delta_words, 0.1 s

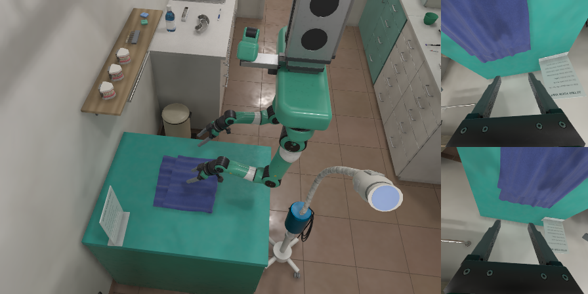R -91 1445 1156, -67 74 -4, 7 0 -100, 61. L -125 1445 916, -64 74 20, -31 0 -95, 61. Base. Camera 2534, 1 79 61, 100 -2 0

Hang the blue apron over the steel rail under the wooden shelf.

R down 30 L down 30 B500500500
